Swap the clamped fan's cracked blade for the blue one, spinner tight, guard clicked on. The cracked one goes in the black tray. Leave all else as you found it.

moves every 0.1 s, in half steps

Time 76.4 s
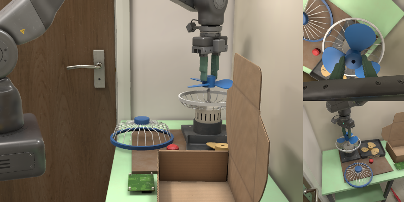C513 R544558562500600500575500567036e469453530

hold
hold
hold
R500504500
R500512500
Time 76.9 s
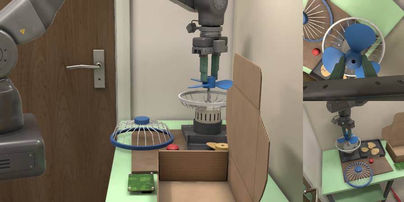C513 R544559562500600500575500566036e470454530

R500514498
R498510498
R498504498
hold
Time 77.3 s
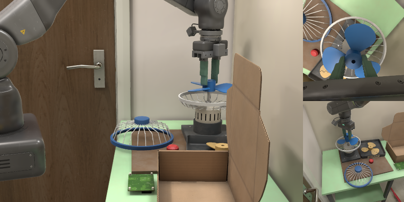C513 R544561562500600500575500566036e470455531

hold
R498510498
R498524500
R498530500
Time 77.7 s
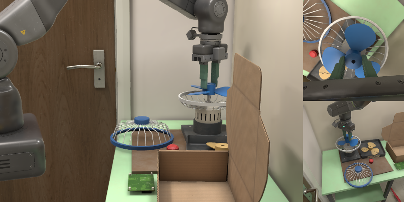C513 R544565562500600500575500566036e471456531

R498530498
R498524498
R500516498
R500508500
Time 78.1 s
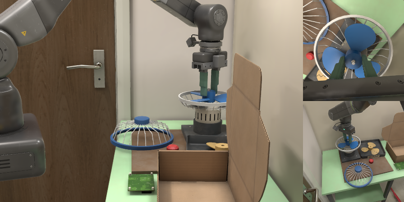C513 R544569562500600500575500566036e473458532

hold
hold
R498500498500500500524
hold
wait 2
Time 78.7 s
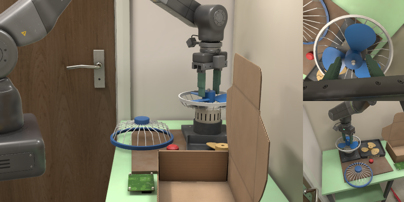C513 R544570562500600500575500566060e473458532

hold
R498498500
hold
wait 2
R498480498500498500489
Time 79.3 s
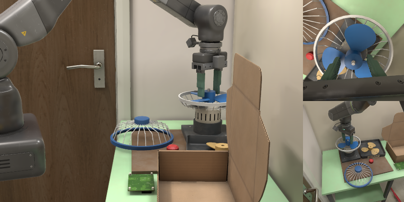C513 R544569562500600500575500567060e473458533

R495460493500494500500
R481446475500484498500
R464448454500476500500
R447466434500472500500
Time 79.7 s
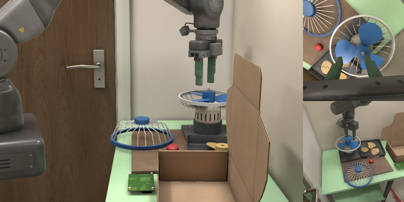C513 R539559555500600500565500576049e468451528

R439492420500472500500
R435516418500472500500
R437534420500472500500
R440550424500472500500
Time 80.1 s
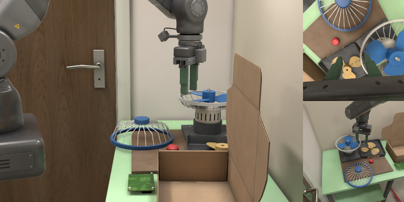C513 R525564538501600501547499588049e461442519

R445562431498472500500
R454574443498472500500
R464584454500472500500
R476582468500472502500
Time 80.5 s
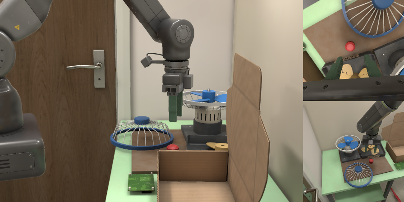C513 R516581526500600500527500596049e465444517

R486570484500472500500
R493548493500472500500
R496526497500474500500
R498510498500484500500
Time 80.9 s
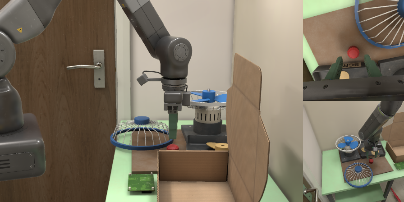C513 R515591525500600500507500600049e471450520

hold
hold
hold
R498516500
R498532500
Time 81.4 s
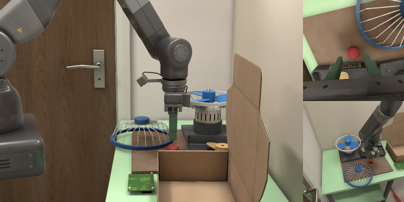C513 R515592525500600500506500600049e473451521

R498542502
R498540502
R498534500
R500524498
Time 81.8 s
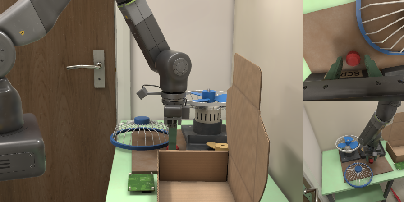C513 R515601525500600500507500600049e478457524

R500512498
hold
R498500500
hold
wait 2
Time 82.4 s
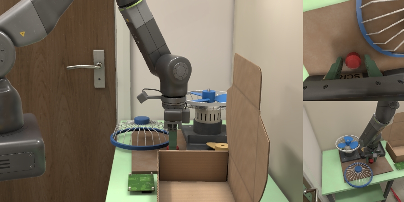C513 R515603525500600500507500600049e479459524

R498498500500500498460
R498498500500500498460
R498498498500500500460
hold
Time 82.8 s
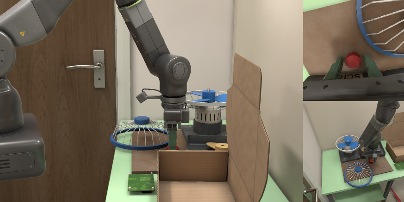C513 R515603525500600500506500600049e478458524

hold
hold
R498500500500500500461
hold
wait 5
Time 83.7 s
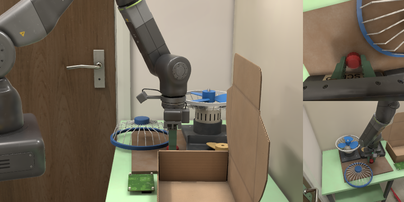C513 R515603525500600500507500600032e479459524

R498486500
R498472500
R498468500
R500474500
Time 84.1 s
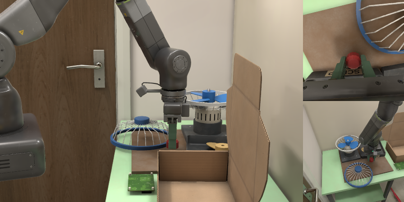C513 R515598525500600500506500600032e476455523

R500484500
hold
hold
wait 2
R498486498500494500500
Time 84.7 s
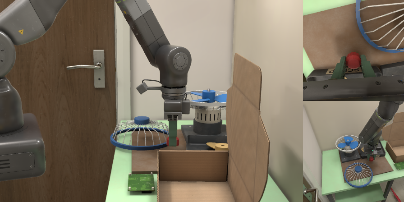C513 R515596525500600500506500600032e475454522

R498470500500486500500
R501448504500484500500
R507426509500484500500
R513412518500484500500
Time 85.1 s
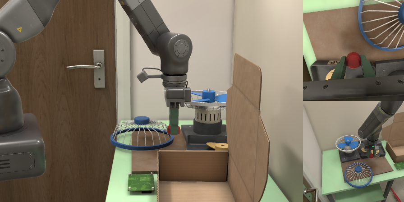C513 R516586526500600500495500600032e469447519

R524406532500484500500
R534412545500484500500
R542422557500484500500
R549438566500484500500
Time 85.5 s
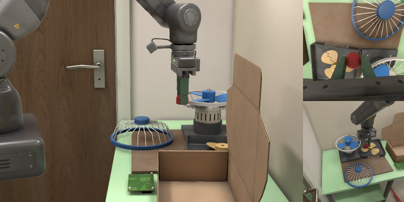C513 R523567536500600500483500599032e461441518

R554450573500486500500
R559466577500486500500
R561478578500484500500
R556494573500484500500
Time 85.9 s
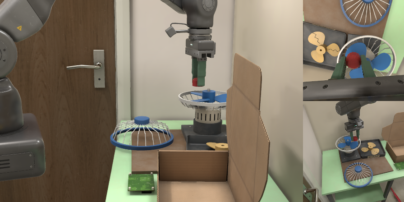C513 R536559552500600499472501596032e465447525

R548506562502484498500
R530514541502488498500
R513518518500492500500
R503512505500496500500
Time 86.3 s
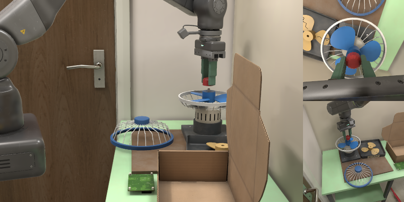C513 R544562562500600500463500593032e470455531

R500504498
hold
hold
R500504498
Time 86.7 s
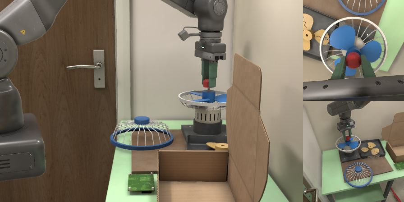C513 R544562562500600500463500593032e471455531

R500512498
R500514498
R498510498
R498504498
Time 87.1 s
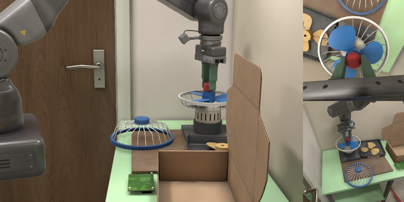C513 R544565562500600500463500593032e472456531

hold
hold
R498502498500546498500
R498502498500592498500
R498502498500608500500
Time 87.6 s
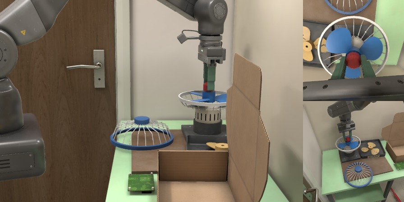C513 R544565562500600500485500599032e472456532

R498502498500610500500
R498502498500612498500
R498502498500612500500
R498502498500612500500
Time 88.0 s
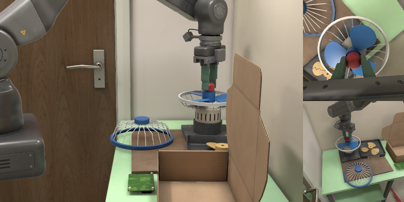C513 R544565562500600500570500571032e472456532

R498502498500612500500
R498502498500612500500
R498502498500612500500
R498502498500610500500
